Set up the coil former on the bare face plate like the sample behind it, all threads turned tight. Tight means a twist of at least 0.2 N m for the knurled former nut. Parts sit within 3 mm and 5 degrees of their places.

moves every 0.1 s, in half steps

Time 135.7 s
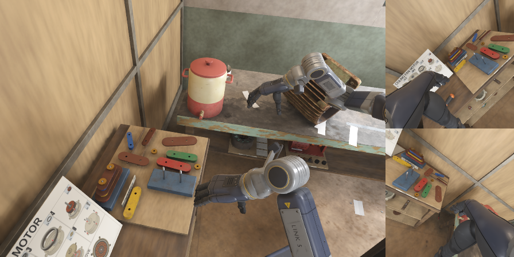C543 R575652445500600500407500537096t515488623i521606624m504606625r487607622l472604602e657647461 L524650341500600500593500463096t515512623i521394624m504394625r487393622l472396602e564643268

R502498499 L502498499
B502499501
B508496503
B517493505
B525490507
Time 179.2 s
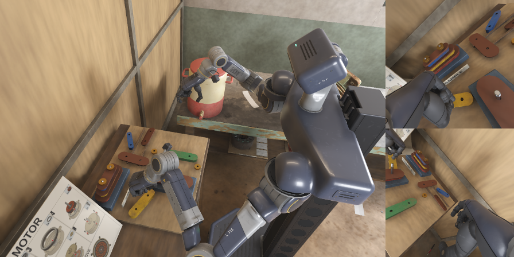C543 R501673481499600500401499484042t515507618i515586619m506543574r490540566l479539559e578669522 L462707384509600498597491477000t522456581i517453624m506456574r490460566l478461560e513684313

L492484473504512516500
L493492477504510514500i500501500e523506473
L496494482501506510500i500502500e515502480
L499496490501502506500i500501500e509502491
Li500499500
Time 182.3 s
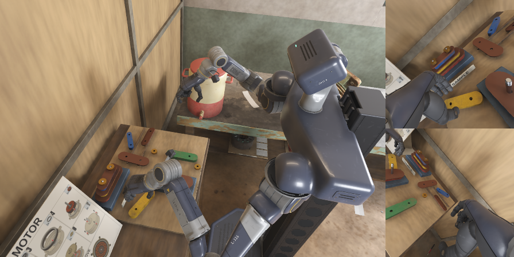C543 R501673481499600500401499484042t515507618i515586619m506543574r490540566l479539559e578669522 L460706380500600500596500471036t515478624i521427625m504426625r488425622l472423609e518685307

Lm500500501
Lm500499500
Lm500499500
hold
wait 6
L502502500500504500500
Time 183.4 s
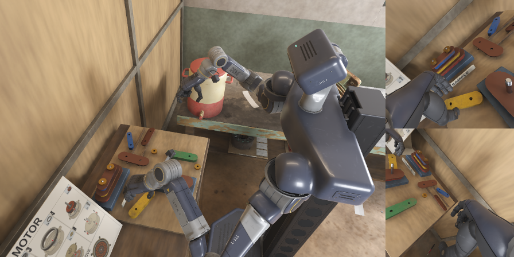C543 R501673481499600500401499484042t515507618i515586619m506543574r490540566l479539559e578669522 L460706380500600500596500471040t515481624i521426626m504425625r488425622l472423609e518685307

L500508500500510500500
L500516500500516500500
L500524502500522500500
L500528502500526500500
L498526502500526500500
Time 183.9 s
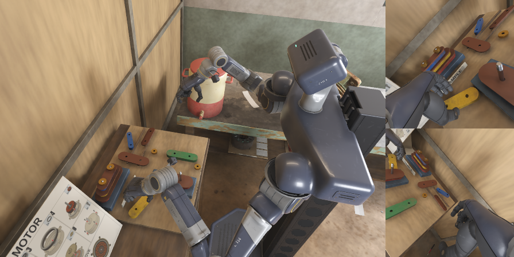C543 R501673481499600500401499484042t515507618i515586619m506543574r490540566l479539559e578669522 L459712380500600500588500453040t515481624i521426626m504425625r488425622l472423609e521687306

L500526502500520500500
L502532500502512500500
L502532500e514512498
L502524500e508506499
L502514500
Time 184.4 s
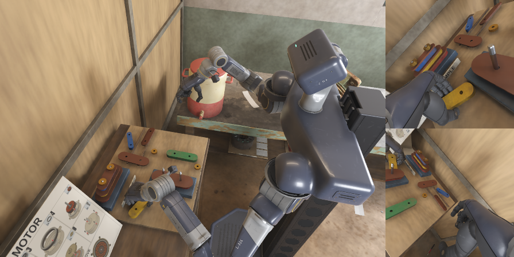C543 R501673481499600500401499484042t515507618i515586619m506543574r490540566l479539559e578669522 L459720381501600501584500446040t515481624i521426626m504425625r488425622l472423609e525690305

hold
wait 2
Lt500493500i500506500m500507500r500508500l500507500
Lt500489500m500511500r500511500l500511500
Li500506500r500505500
Lt499500500i500502500m500500499
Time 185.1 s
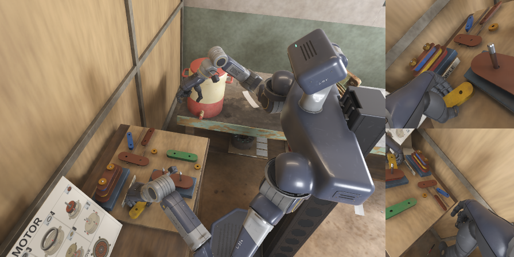C543 R501673481499600500401499484042t515507618i515586619m506543574r490540566l479539559e578669522 L459720381500600501584500446030t516477625i520431626m504432626r488432622l472433609e525690305

Lt500488497i500507498m500502498r500502499
Lt502475492i500514496m500506497r500504499
Lt503465486i500518494m500509497r500505499
Lt503467487i500518494
Lt502466487i499520494m501511497r500505499l500502500
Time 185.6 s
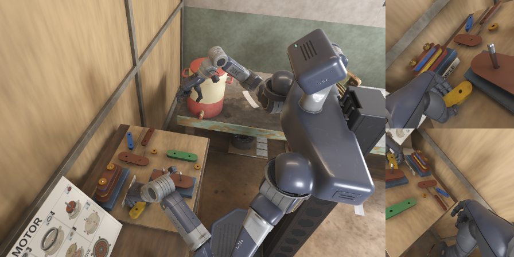C543 R501673481499600500401499484042t515507618i515586619m506543574r490540566l479539559e578669522 L459720381500600500584500446028t516474624i521431626m503431625r487432622l472434609e525690305

Lt502467487i499521493
hold
Lt501467487r501505499
hold
L502490498t501468488i500520494m500510497
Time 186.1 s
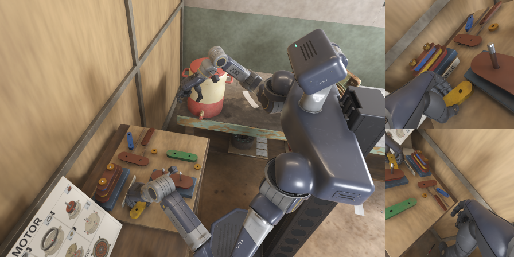C543 R501673481499600500401499484042t515507618i515586619m506543574r490540566l479539559e578669522 L459720381500600500584500446028t517474624i520431625m504432625r488433622l472436609e525690305

L502468498
L504442501
L509420507t500469488
L511422509500506500500e467458496
L515446510500520500500t499470489i500519495m501509497
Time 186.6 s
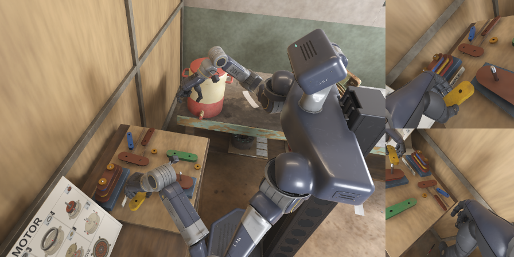C543 R501673481499600500401499484042t515507618i515586619m506543574r490540566l479539559e578669522 L460704382500600500583500445028t517474624i520431625m503432625r488433622l472436609e519683305

L520468512500530500500
L522478515500534500500t499471489
L524480517500534500500t499471490
L527480519500534500500
L529480520500534500500t499472490i500517495
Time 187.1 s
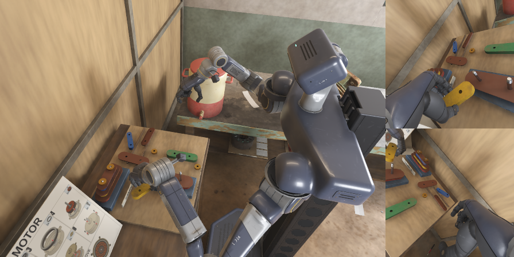C543 R501673481499600500401499484042t515507618i515586619m506543574r490540566l479539559e578669522 L466697386500600500562500422028t516475624i520432626m504432625r488433622l472436609e516679304

L529480520500534500500t499473491m500508497
L527482519500534500500i500516495e486486504
L527482519502534500500e486484504
L529480518502534500500
L529480518500534500500
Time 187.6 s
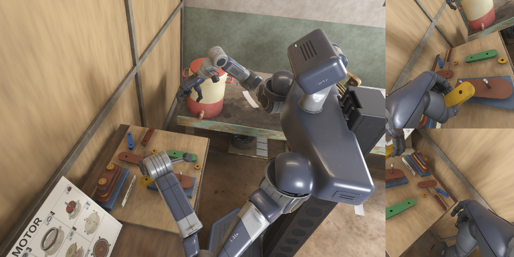C543 R501673481499600500401499484042t515507618i515586619m506543574r490540566l479539559e578669522 L474692392500600500533500406028t515475624i521432626m504432625r488433622l472436609e513676306

L527482521500534500500
L527482521500534500500
L529482518500534500500
L529486518500534500500
L529492520500532500500
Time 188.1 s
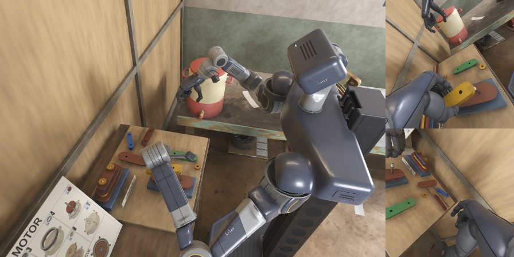C543 R501673481499600500401499484042t515507618i515586619m506543574r490540566l479539559e578669522 L481688398500600500500500400028t515475624i521432626m504432625r488433622l472436609e508673311

L529498520500530498500
L526506517500526498500
L522514513500520500500e495502511
L515514510500512500500
hold
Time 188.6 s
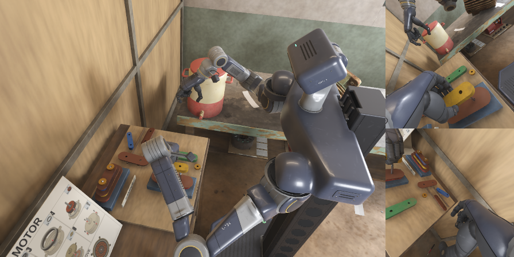C543 R501673481499600500401499484042t515507618i515586619m506543574r490540566l479539559e578669522 L487690402500600500479500402028t515475624i521432626m504432625r488433622l472436609e506673315

hold
hold
L501504496500504500500
L501508496500508502500
L502510498500508502500
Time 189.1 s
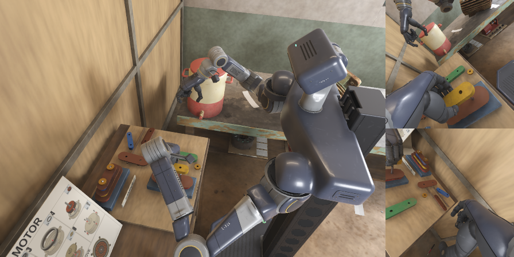C543 R501673481499600500401499484042t515507618i515586619m506543574r490540566l479539559e578669522 L487691402500600500475500403028t515475624i521432626m504432625r488433622l472436609e506674315

L502510498
hold
hold
hold
L504500499
L504504499498500500500
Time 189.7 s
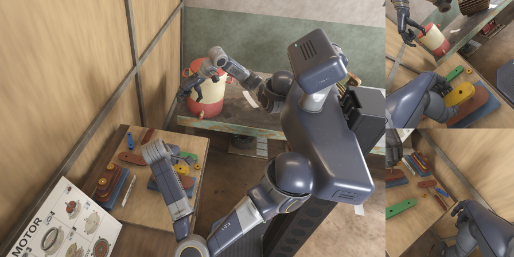C543 R501673481499600500401499484042t515507618i515586619m506543574r490540566l479539559e578669522 L487693402500600499473499404028t515475624i521432626m504432625r488433622l472436609e506675316

L502508500
L502508500
L502508500
L502510498
L502510498
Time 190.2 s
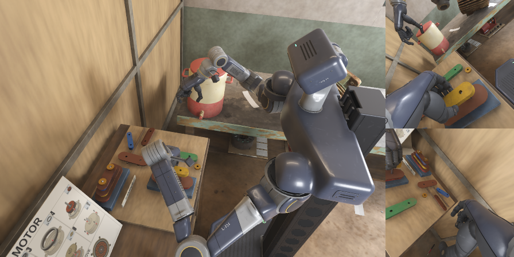C543 R501673481499600500401499484042t515507618i515586619m506543574r490540566l479539559e578669522 L487696402500600499473499404028t515475624i521432626m504432625r488433622l472436609e507676316

L502508498
L502508498
L502508500
L502508500
L502508498
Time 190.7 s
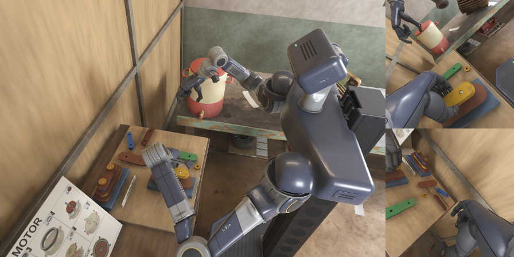C543 R501673481499600500401499484042t515507618i515586619m506543574r490540566l479539559e578669522 L487698402500600499473499404028t515475624i521432626m504432625r488433622l472436609e508678316

L502506498
hold
hold
hold
L502514500
L502528500
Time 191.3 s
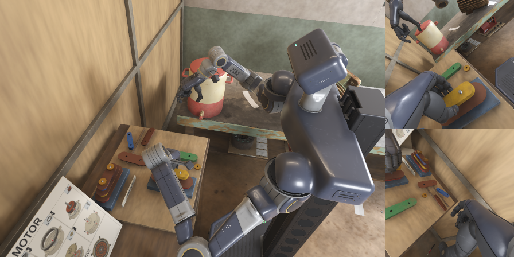C543 R501673481499600500401499484042t515507618i515586619m506543574r490540566l479539559e578669522 L487700402500600499473499404028t515475624i521432626m504432625r488433622l472436609e508679316

L502532498
L502530498e509510495
L502524498
L502514498
L502506500
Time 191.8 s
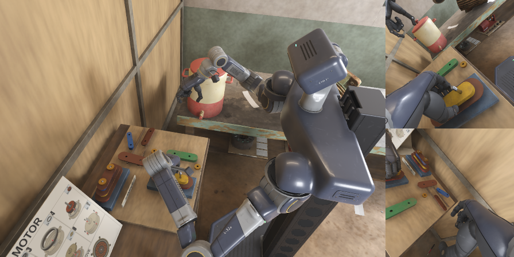C543 R501673481499600500401499484042t515507618i515586619m506543574r490540566l479539559e578669522 L487708402500600499473499404028t515475624i521432626m504432625r488433622l472436609e511682315

Lt500472490m501507498
hold
hold
Lt499485496i500508498m500504499r500503499
Lt500500501i499500500m499500500r500501500
Lt500501500i500498500m500499500r500499500l500498500
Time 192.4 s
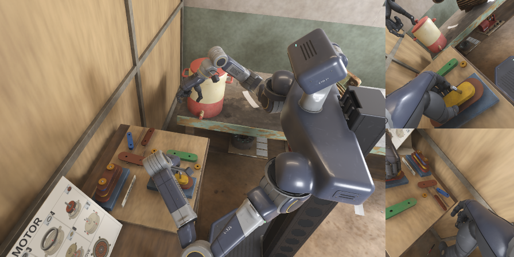C543 R501673481499600500401499484042t515507618i515586619m506543574r490540566l479539559e578669522 L487708403500600499473499404029t515476624i521432626m504432626r488433622l472436609e511682315

L502500498t500502500i500497500m500497500r500497500l500497500
Lt500502499i500496500m500496500r500495500l500495500
Lt500505500i500495500m500495500r500494500l500490500
Lt500503500i500497500m500497500l500490500
Lt500501500
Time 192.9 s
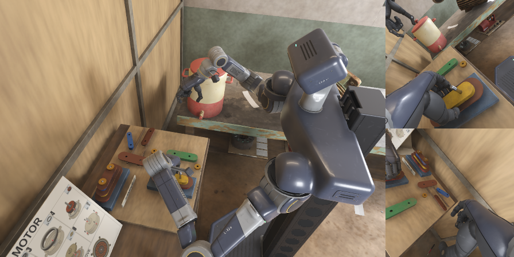C543 R501673481499600500401499484042t515507618i515586619m506543574r490540566l479539559e578669522 L487708402500600499473499404040t515481625i521426626m504426626r488426622l472426610e511682315

Ll501498500
Li500501500
L502488500
L502468500
L502448498
